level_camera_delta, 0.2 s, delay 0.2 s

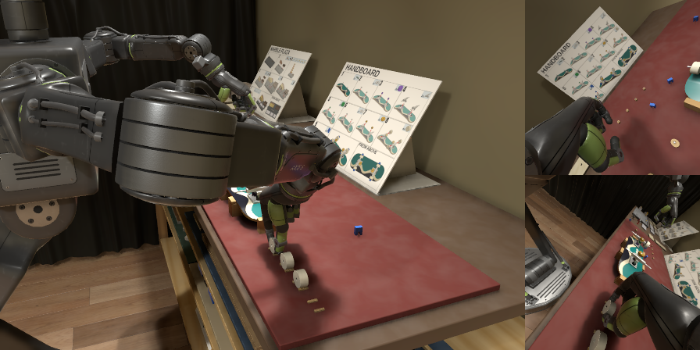R 18 390 679, -1 100 -1, -33 0 94, 11, tips 15 28 124, 15 65 125, 7 43 64, -10 41 57, -21 40 52. L -75 294 1200, 0 100 0, -100 0 0, 13, tips 18 -27 106, 18 -67 108, 6 -44 74, -10 -40 66, -21 -39 59. Base. Camera 425, 0 36 93, 100 1 0

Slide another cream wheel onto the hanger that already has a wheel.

R500492499500500500489t501513497i502485496m499501499r500501499l500502498 L500500500500500500501t500500500i500500500m500500500r500500500l500500500 B500500500
